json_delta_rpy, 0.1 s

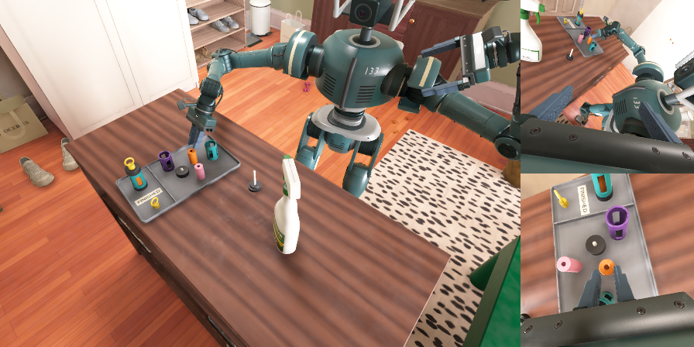R 482 -429 88, 49 -15 -86, -33 -94 -2, 22. L 265 206 424, 3 -84 -54, -89 -27 37, 110. Base. Camera 1061 153 800, -59 -31 -75, -47 88 0

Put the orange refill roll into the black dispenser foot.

{"right": {"position": {"x": 2.3, "y": 0.5, "z": -0.2}, "grip": 0.46}}
